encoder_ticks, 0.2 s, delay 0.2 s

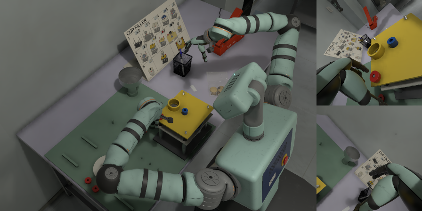R joints 150 93 -105 123 -111 89 -147, 475 -239 1096, 0 0 -100, 100 0 0, 81, tips 13 -10 103, 18 89 104, 3 90 105. L joints 101 64 -69 122 104 -65 43, 464 39 951, 0 0 -100, -50 87 0, 53, tips 13 6 104, 13 -84 105, 5 -36 62. Torso joints 151. Base. Camera -29 643 1993, 40 -49 -78, -78 -62 -1
3756,3101,857,3447,780,3063,380,81,13,-10,103,18,89,104,3,90,105,3196,2773,1257,3434,3232,1306,2535,53,13,6,104,13,-84,105,5,-36,62,151,0,0,2048

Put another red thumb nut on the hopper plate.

3756,3101,856,3447,781,3063,380,81,13,-10,103,18,89,104,3,90,105,3157,2738,1251,3359,3212,1325,2467,34,13,-4,105,13,-73,106,5,-36,62,151,0,0,2048
